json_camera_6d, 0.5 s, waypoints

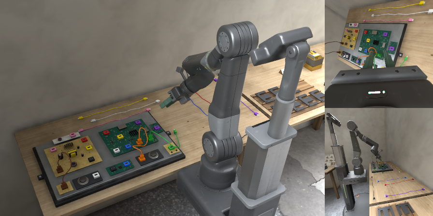R 13 -14 1671, -67 51 54, 57 -11 81, 30. Base. Camera 1206, 2 -79 -61
{"arm": {"position": [0.013, -0.014, 1.671], "rotation": [-0.472, -0.854, 0.218, 0.570, -0.106, 0.815], "gripper": 0.030}, "base": [0.000, 0.000, 0.000]}

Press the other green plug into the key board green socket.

{"arm": {"position": [0.064, 0.049, 1.766], "rotation": [-0.556, -0.831, 0.025, 0.661, -0.423, 0.619], "gripper": 0.030}, "base": [0.000, 0.000, 0.000]}
